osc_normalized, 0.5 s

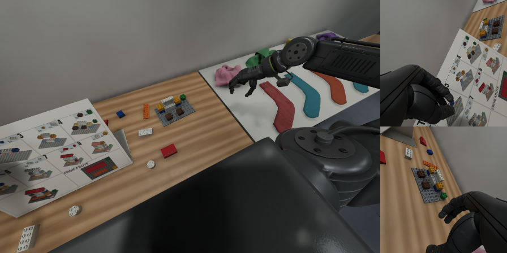R 357 -377 191, 0 0 -100, 77 64 0, 44, tips 13 11 104, 20 68 105, 5 68 105, -8 34 55, -18 33 50. L 377 376 319, 0 1 -100, -83 56 0, 3, tips 12 -31 105, 20 -47 106, 5 -47 105, -8 -34 56, -18 -32 50. Base. Camera 111 -35 559, 45 -22 -86, -45 -90 0

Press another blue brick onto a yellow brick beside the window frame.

[-0.001, 0.040, 0.016, -0.009, -0.002, 0.000, -0.09, 0.000, 0.000, 0.000, 0.000, 0.000, 0.000, 0.000, 0.000, 0.000, 0.000, 0.000, 0.000, 0.000, 0.000, 0.000, -0.001, 0.045, -0.016, -0.007, -0.001, 0.000, 0.93, 0.000, 0.000, 0.000, 0.000, 0.000, 0.000, 0.000, 0.000, 0.000, 0.000, 0.000, 0.000, 0.000, 0.000, 0.000, 0.007, 0.361, -0.013]
